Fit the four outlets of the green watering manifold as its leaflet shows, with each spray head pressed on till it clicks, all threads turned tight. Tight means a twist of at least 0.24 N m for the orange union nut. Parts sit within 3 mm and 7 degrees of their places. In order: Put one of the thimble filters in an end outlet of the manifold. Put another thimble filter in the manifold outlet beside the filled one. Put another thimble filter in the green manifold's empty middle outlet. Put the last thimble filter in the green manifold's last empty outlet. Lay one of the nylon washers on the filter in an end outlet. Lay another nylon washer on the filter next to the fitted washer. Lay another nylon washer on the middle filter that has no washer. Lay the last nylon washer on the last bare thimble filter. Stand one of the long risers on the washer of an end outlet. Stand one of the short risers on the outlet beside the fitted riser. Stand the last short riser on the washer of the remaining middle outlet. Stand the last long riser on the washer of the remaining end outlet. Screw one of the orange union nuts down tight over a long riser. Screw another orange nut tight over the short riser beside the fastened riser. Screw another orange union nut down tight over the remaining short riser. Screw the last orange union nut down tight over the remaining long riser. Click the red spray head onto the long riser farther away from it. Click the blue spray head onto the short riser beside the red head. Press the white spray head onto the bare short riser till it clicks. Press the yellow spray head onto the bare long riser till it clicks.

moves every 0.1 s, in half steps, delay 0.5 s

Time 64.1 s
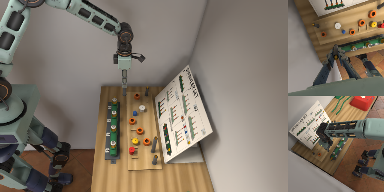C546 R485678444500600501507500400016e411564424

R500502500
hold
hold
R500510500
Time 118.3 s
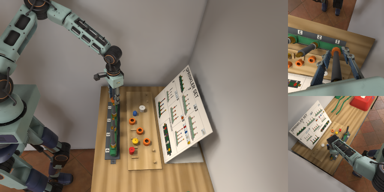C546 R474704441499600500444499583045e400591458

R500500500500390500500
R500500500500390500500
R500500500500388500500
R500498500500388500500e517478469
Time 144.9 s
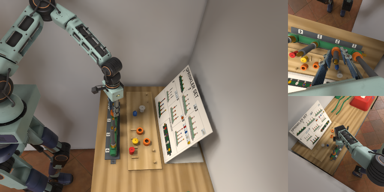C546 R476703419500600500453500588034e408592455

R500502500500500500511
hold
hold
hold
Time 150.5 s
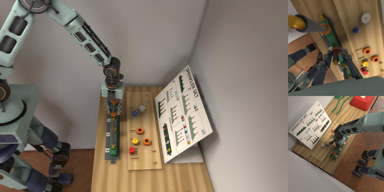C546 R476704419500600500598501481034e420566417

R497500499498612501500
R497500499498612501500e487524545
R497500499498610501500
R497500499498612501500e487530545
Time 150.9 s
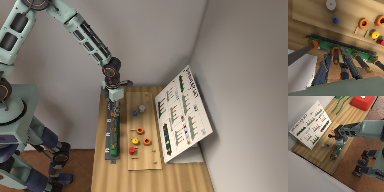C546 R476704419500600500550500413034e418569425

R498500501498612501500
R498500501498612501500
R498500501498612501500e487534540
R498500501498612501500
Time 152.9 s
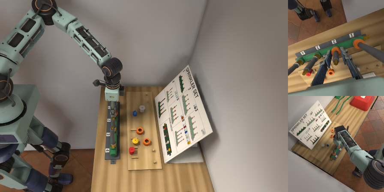C546 R476704419500600500501500600034e407596458

R500500500500452500500
R501498502500410500500e504478485
R499500498500392500500
R500500500500388500500e508470477
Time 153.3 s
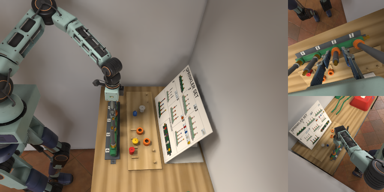C546 R476704419500600500501500600046e407596458

R500500500501388502500
R500500500501390502500e510470474
R502498499502388499500
R500498500502388499500e509468470
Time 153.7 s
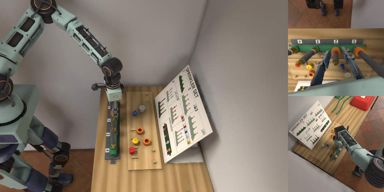C546 R476704419499600500457500590046e408594456

R500500500500388500500
R500500500500388500500
R500498500500388500500e512472467
R499498498501390502500
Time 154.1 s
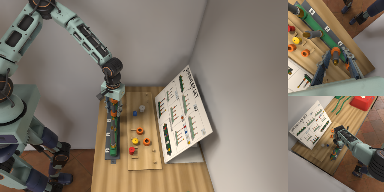C546 R476704419499600500404499528046e410587451

R500500500501390502500
R502500499502390499500e512476462
R500500500502388499500
R498500501500388500500
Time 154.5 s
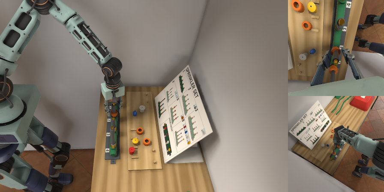C546 R476704419500600500416499446046e412580444

R500498500500390500500
R500500500500388500500e513484464
R500500500501388502500
R501500502501388502500
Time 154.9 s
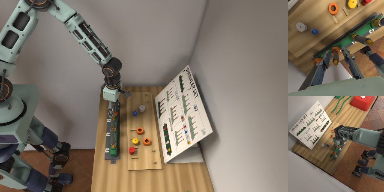C546 R476704419500600500484500401046e415574436

R502500499502388499500
R500500500502388499500e511488465
R498498501500388500500
R501498502500390500500
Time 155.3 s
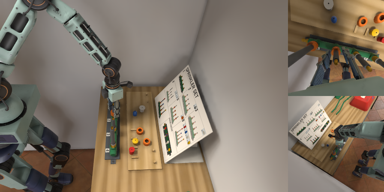C546 R476704419499600500564500423046e417569427

R502500499500388500500
R499502498500388500500e511496465
R498500501502388499500
R500498500502398499500
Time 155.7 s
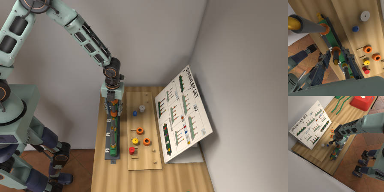C546 R476704419499600500600501497046e420567418

R502498499500438500500
R500500500501478502500
hold
R500502500500500500500
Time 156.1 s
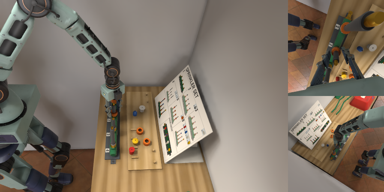C546 R476704419499600499568501573046e423565411

hold
R500500500500500500460
R499500498500502500460
R500500500500502500460
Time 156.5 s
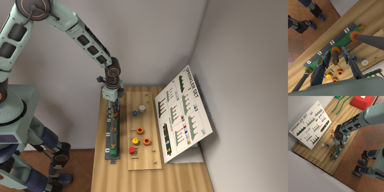C546 R476704419499600500535500594046e424565405

R500500500500500500465
hold
hold
R500500500500508500500
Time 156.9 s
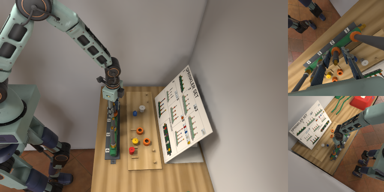C546 R476704419499600500535500594035e424565405

R500500500500546500500e492500523
R500500500500588500500
R500500500498608501500
R500500500498612501500
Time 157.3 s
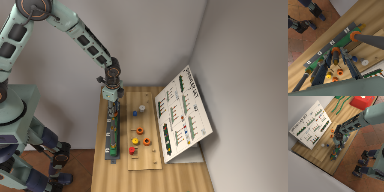C546 R476704419499600500535500593034e424565405

R500500500498612501500e487508540
R500500500498612501500
R500500500498610501500
R500500500498612501500e486512543
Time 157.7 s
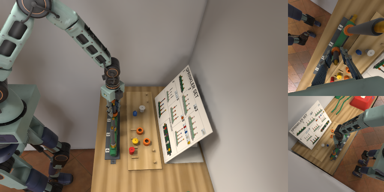C546 R476704419499600500580500560034e423565411

R500500500498612501500
R498500501498612501500
R498500501498612501500e487518545
R498500501500612500500
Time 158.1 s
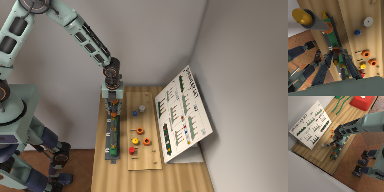C546 R476704419500600500600500491034e421566417

R498500501500610500500e486522543
R498500501500612500500
R498500501498612501500
R498500501498612501500e488528542
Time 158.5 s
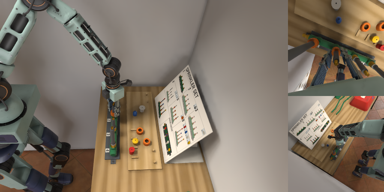C546 R476704419500600500559500419034e418569425

R498500501498610501500
R498500501498610501500e487532540
R498500501498612501500
R498500501498612501500e488534538
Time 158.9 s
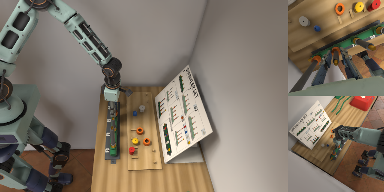C546 R476704419500600500478500402034e415573434

R498500501498612501500
R498500501498612501500e491536534
R498500501500612500500
R498500501500616500500e491536530
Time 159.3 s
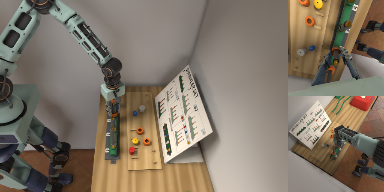C546 R476704419500600500408500461034e412580444

R499500498499616503500
R497502499499616503500
R497502499500616500500e492534523
R497502499500608500500
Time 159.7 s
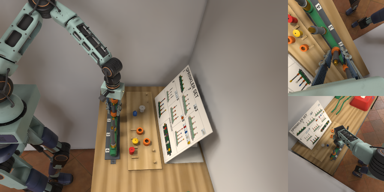C546 R476704419500600500405500532034e410586450

R497502499498568501500
hold
R497502499500508500500
hold
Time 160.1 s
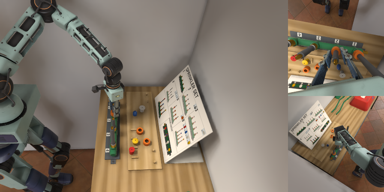C546 R476704419500600500461500592035e408593456

hold
R498502501501502502511
hold
hold
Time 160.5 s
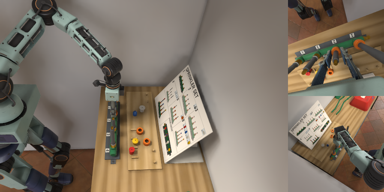C546 R476704419500600500500500600034e407597458

hold
R501496497
R501476497
R502452499e484482498
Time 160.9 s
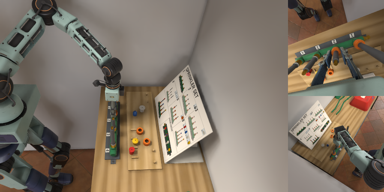C546 R476704419499600500500500600039e407597458

R502424499500498500500
R506406498500490500500
R519414489500466500500
R536436482498440501500
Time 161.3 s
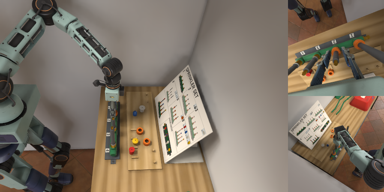C546 R476703419499600500501500600046e407597458

R551472476499418503500e542478462
R557504471501402502500e561490459
R561528469502396499500e566498456
R563540469502396499500e568504455
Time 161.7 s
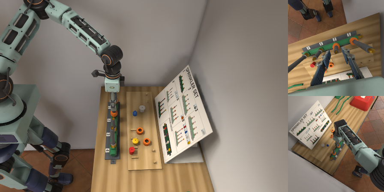C546 R477686418500600500495500600046e403589456

R559552470502398499500e569514457
R561562469502396499500
R559570470501398497500
R557574471501400497500
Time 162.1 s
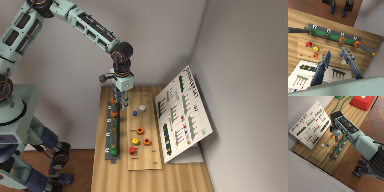C546 R488682413499600500435500576046e411584448

R547568478501420497500e555538465
R534558483501440497500e540536476
R518540492501466497500
R507522497
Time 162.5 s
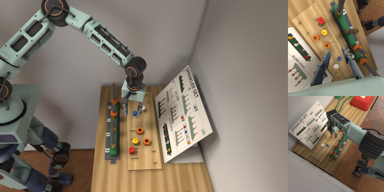C546 R501694406498600500400498508046e427587438

R500512500500498500500
R498506501
R500502500
hold
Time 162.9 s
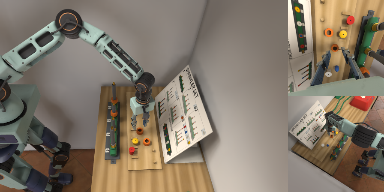C546 R510708401499600500411499455046e439595430

hold
R501512502
R503522501
R502528499
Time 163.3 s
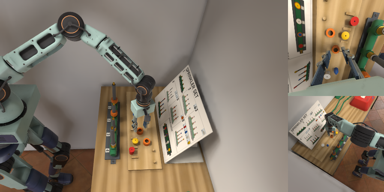C546 R511710401499600500412499453046e441597429

R500526500
R500518500
R500510500
R500506500
R500504500
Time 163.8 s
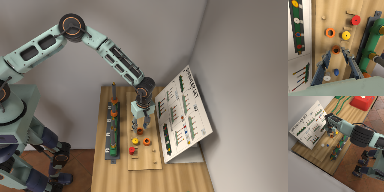C546 R511714401499600500412499453046e441598429

hold
R500502500499500498460
R500502500499500498460
R500500500500500500460
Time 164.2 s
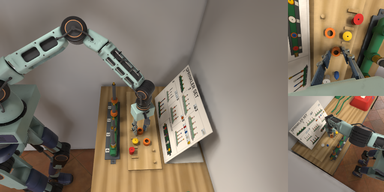C546 R511717401499600500412499453046e443601429

R500500500500500500464
R500500500
hold
hold
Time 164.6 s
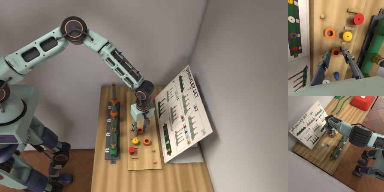C546 R511718401500600499412499453041e443601429

hold
R498480501500498500500
R496458500500488500500
R486438497500456500500
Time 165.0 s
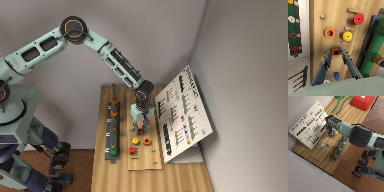C546 R511718401500600499412499453034e442601429

R473432494501422502500e471436484
R467432495501402502500e468432477
R465438495501396502500e466432471
R467444495499394503500
R467448495499394503500
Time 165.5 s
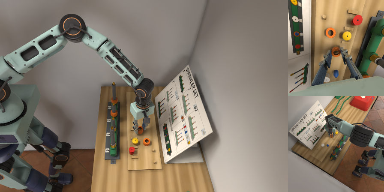C546 R511713401500600500414500449034e441597429

R467450495500394500500
R465452494500394500500
R465454494501394502500e464454463
R465458495499394503500
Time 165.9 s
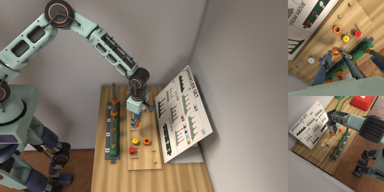C546 R504699400500600500464500407034e434582424

R465462495499394503500
R467462495500394500500
R467466495501394502500
R465472495501394502500
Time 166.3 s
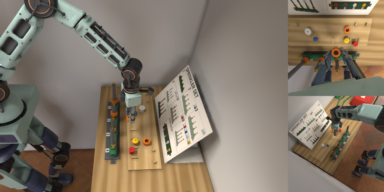C546 R497688399500600500542500409034e425569414

R465480495500394500500
R465488495500396500500e472480475
R467506495499402503500e484488483
R472530497499414503500e499498487
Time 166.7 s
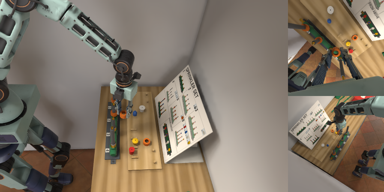C546 R489679398500600500595500468034e417560406

R484554498501446502500e518508497
R493564499502478499500
R500550500
R500528500
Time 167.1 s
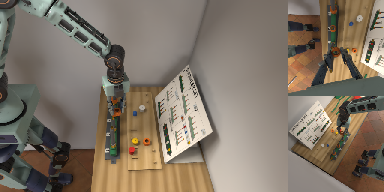C546 R481675397500600500589500546034e410554398

R498512501
R500506500500500500500
hold
hold
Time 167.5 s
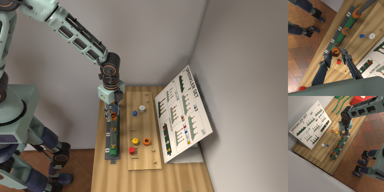C546 R477685396499600500562501579034e413556397

hold
R500504500
R503508501
R503512501
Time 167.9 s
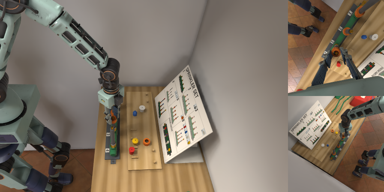C546 R477689396499600500561500579034e416557397

R500512500
hold
hold
hold
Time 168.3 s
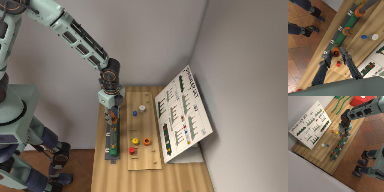C546 R478689396499600500561500579034e416557397

R500520500
R501540502
R501546502
R500540500
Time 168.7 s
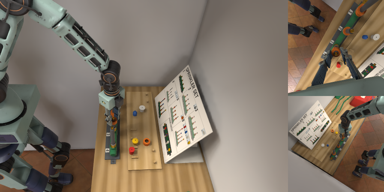C546 R478691396499600500561501579034e417558397

R499532498
R502524499499506498500
R500512500499546498500
R500504500500590500500e498506536
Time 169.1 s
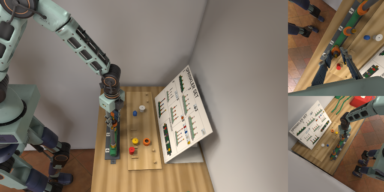C546 R478697397499600500561501579034e420560398

R500504500500608500500
R500504500500612500500
R500504500500612500500
R500504500498612501500e496514545
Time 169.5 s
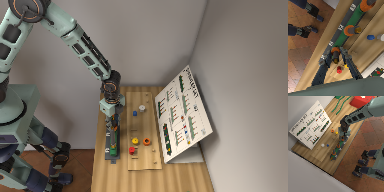C546 R478703396500600500572500569034e425563400

R500504500498614501500
R500504500498614501500
R500504500500612500500e496518547
R500504500500612500500
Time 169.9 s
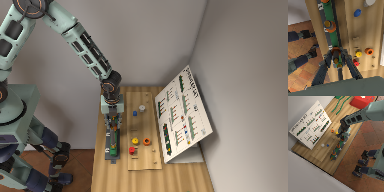C546 R478703396499600500600501505034e424564406

R500504500498614501500
R500504500498612501500
R500504500498612501500e496528547
R500504500500614500500
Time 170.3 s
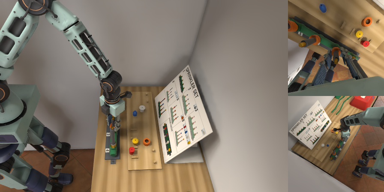C546 R478703396500600500569500428034e423567414

R500504500498614501500e496532547
R500504500498612501500
R500504500500614500500e496534545
R500504500498614501500
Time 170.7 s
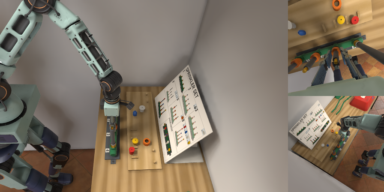C546 R478703396500600500492500400034e422571423

R498504501498614501500
R498504501498612501500e496536537
R498504501498614501500
R498504501498612501500e497538534
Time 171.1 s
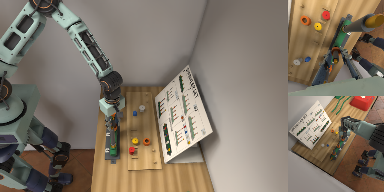C546 R478703396500600500420500440034e421577433

R498504501498612501500
R498504501498612501500e497538529
R498504501500614500500
R498504501500614500500e498538525
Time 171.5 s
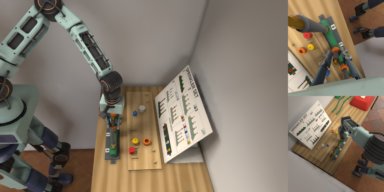C546 R478703396500600500402500520034e420584441

R498504501498614501500
R498504501498606501500
R498504501500566500500
hold
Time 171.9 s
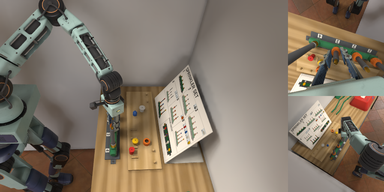C546 R478703397500600500450500587034e420591447

hold
hold
R498502501499502503512
R498502501499494503500e502506504
